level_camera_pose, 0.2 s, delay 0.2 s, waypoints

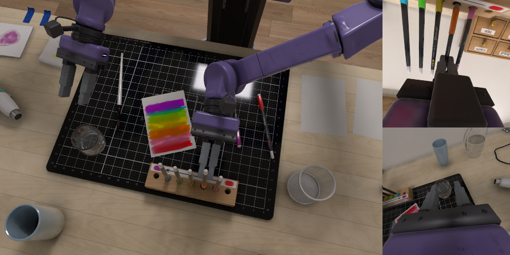R -276 566 286, -32 53 -79, -93 0 38, 39. L 19 582 110, -21 20 -96, 98 0 -21, 8. Base. Camera 1499, -2 94 34, 100 2 0
R431641321468553421407500538039 L505645277479520404598500479008 B500500500

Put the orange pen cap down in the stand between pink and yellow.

L505648277479520404598500478000
